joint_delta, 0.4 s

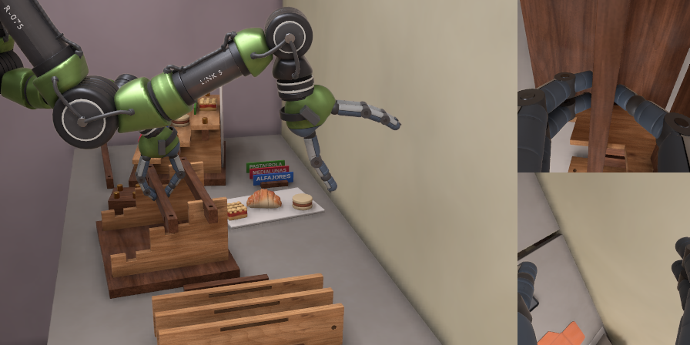R joints 11 23 95 0 -109 0, 692 -344 372, 74 -15 -65, 64 -13 76, 126, tips 0 -75 146, 12 74 147, -12 74 147. L joints -33 -15 108 155 63 44, 378 71 156, -4 -1 -100, 100 9 -4, 14, tips 0 16 144, 12 -15 146, -12 -16 146. Torso joints 816. Base. Camera 308 -1334 753, 19 91 -37, 98 -21 0

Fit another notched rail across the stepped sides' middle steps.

Ri500500500m500500500 L493509471482498516486t500481492i500519492m500518492 B500500500
